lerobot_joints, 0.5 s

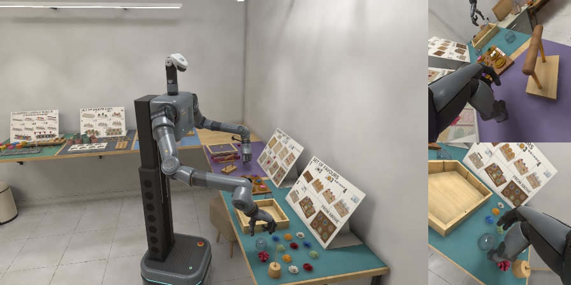R joints 22 46 -7 66 70 -61 -42, 614 -465 91, -1 0 -100, 87 50 -1, 64, tips 17 6 124, 27 87 125, 6 87 125, -13 40 66. L joints -5 46 -9 107 75 -71 -60, 439 296 60, -1 0 -100, -32 95 0, 22, tips 17 -20 108, 26 -72 109, 6 -44 74, -13 -40 66. Torso joints 787. Base. Camera 652 -1449 871, -23 91 -35, 97 24 -1
{"right_j1.pos": 22.3, "right_j2.pos": 45.5, "right_j3.pos": -7.0, "right_j4.pos": 65.7, "right_j5.pos": 69.6, "right_j6.pos": -60.7, "right_j7.pos": -42.4, "right_grip.pos": 67, "right_thumb_x.pos": 17.1, "right_thumb_y.pos": 6.5, "right_thumb_z.pos": 123.6, "right_index_x.pos": 27.2, "right_index_y.pos": 87.1, "right_index_z.pos": 124.7, "right_middle_x.pos": 5.6, "right_middle_y.pos": 87.1, "right_middle_z.pos": 124.7, "right_ring_x.pos": -13.1, "right_ring_y.pos": 39.9, "right_ring_z.pos": 66.3, "left_j1.pos": -5.1, "left_j2.pos": 45.9, "left_j3.pos": -9.0, "left_j4.pos": 106.7, "left_j5.pos": 75.4, "left_j6.pos": -70.6, "left_j7.pos": -60.2, "left_grip.pos": 22, "left_thumb_x.pos": 17.2, "left_thumb_y.pos": -19.9, "left_thumb_z.pos": 107.9, "left_index_x.pos": 26.3, "left_index_y.pos": -72.3, "left_index_z.pos": 109.2, "left_middle_x.pos": 5.6, "left_middle_y.pos": -43.6, "left_middle_z.pos": 74.5, "left_ring_x.pos": -13.1, "left_ring_y.pos": -40.1, "left_ring_z.pos": 66.4, "t1.pos": 786.7, "forward.pos": 0.0, "left.pos": 0.0, "turn_left.pos": 0.0}

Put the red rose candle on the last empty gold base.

{"right_j1.pos": 23.8, "right_j2.pos": 44.4, "right_j3.pos": -7.6, "right_j4.pos": 61.6, "right_j5.pos": 70.1, "right_j6.pos": -59.6, "right_j7.pos": -45.7, "right_grip.pos": 67, "right_thumb_x.pos": 17.2, "right_thumb_y.pos": 6.2, "right_thumb_z.pos": 123.6, "right_index_x.pos": 27.3, "right_index_y.pos": 87.0, "right_index_z.pos": 124.7, "right_middle_x.pos": 5.6, "right_middle_y.pos": 87.3, "right_middle_z.pos": 124.8, "right_ring_x.pos": -13.3, "right_ring_y.pos": 39.9, "right_ring_z.pos": 66.4, "left_j1.pos": -15.8, "left_j2.pos": 45.7, "left_j3.pos": 0.5, "left_j4.pos": 109.4, "left_j5.pos": 71.1, "left_j6.pos": -62.7, "left_j7.pos": -48.6, "left_grip.pos": 23, "left_thumb_x.pos": 17.7, "left_thumb_y.pos": -19.7, "left_thumb_z.pos": 107.3, "left_index_x.pos": 26.1, "left_index_y.pos": -72.4, "left_index_z.pos": 109.2, "left_middle_x.pos": 5.6, "left_middle_y.pos": -43.9, "left_middle_z.pos": 74.0, "left_ring_x.pos": -13.1, "left_ring_y.pos": -40.1, "left_ring_z.pos": 66.6, "t1.pos": 786.7, "forward.pos": 0.0, "left.pos": 0.0, "turn_left.pos": 0.0}
